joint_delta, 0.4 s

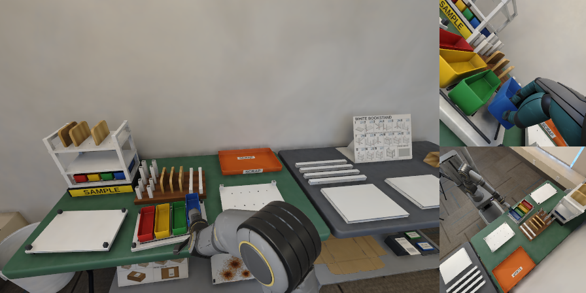R joints -26 18 6 131 43 -36 -27, 488 191 825, 40 2 -91, 91 13 40, 0, tips 12 33 104, 18 45 105, 4 44 105. Torso joints 444. Base. Camera 29 148 1440, 85 -10 -52, -12 -99 0

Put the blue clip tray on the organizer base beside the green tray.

R506574507493447441560501t501512495i499492497m500493496
